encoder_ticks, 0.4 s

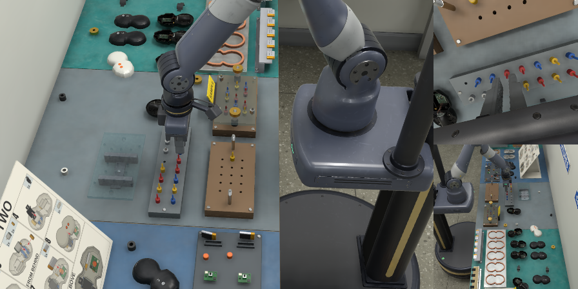R joints -15 38 103 0 39 16, 438 100 882, 0 0 -100, 2 100 0, 13. Torso joints 528. Base. Camera 313 1020 1902, 3 -67 -74, -100 -5 0
1880,2486,3218,2048,2487,2227,13,528,0,0,2048

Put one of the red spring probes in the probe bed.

1882,2510,3211,2047,2467,2226,13,528,0,0,2048
